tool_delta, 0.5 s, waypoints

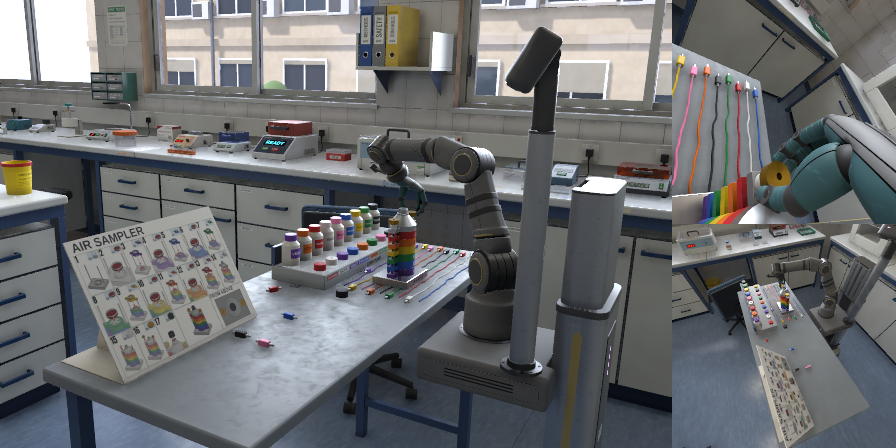R 228 409 1845, 0 100 0, 95 0 30, 24, tips 13 20 104, 18 57 106, 3 57 105. Base. Camera 606, 0 24 97, 100 -1 0

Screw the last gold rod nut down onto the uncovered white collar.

R498498497500500366513t499494500i500508500m500507500 B500500500
